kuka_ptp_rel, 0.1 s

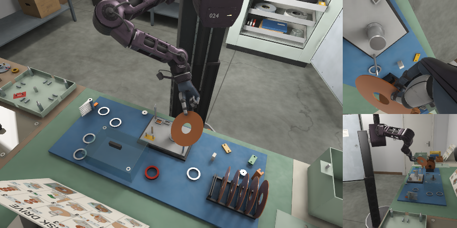R joints 78 60 -125 134 0 -55 -38, 428 -177 211, 94 -15 -29, -16 58 -80, 0, tips 13 35 104, 18 44 105, 6 44 105, -9 36 47, -18 35 42. Torso joints 872. Base. Camera 944 -337 799, -66 13 -74, 14 99 5

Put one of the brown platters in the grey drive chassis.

PTP_REL {A1 -3.15, A2 1.56, A3 0.57, A4 1.47, A5 -2.97, A6 -2.21, A7 -6.31}
